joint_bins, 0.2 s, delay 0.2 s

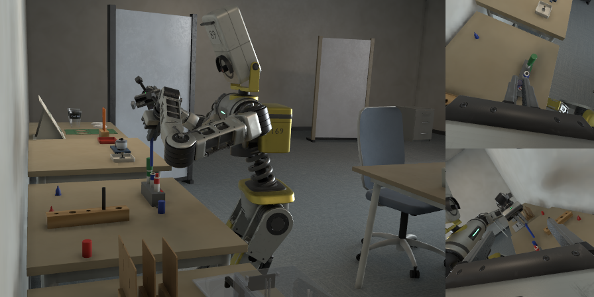R joints 18 61 9 105 -34 80 -37, 373 -251 363, 8 99 -7, 94 -9 -32, 110. L joints 72 31 -59 127 -104 77 20, 365 -26 258, 24 -63 -74, -94 -35 0, 11. Torso joints 402. Base. Camera 447 1745 547, -19 -97 -18, -98 18 4

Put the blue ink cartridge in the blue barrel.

128 128 128 128 128 128 128 255 127 106 114 118 109 126 139 0 128 128 128 128
